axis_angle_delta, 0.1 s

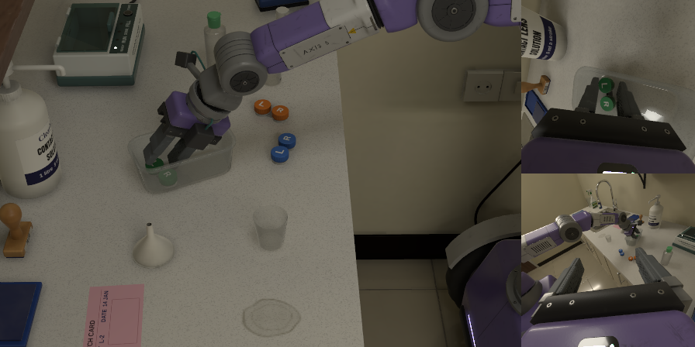R 372 -154 336, 45 85 -28, 87 -48 -7, 94. L 770 193 33, 58 -5 -81, -77 -35 -53, 34. Camera 583 1220 919, 2 -74 -67, -100 -1 -2

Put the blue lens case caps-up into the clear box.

left position: -0.8 0.2 1.1; rotation: -0.23 0.38 -0.89 2.2; gripper: 4.3
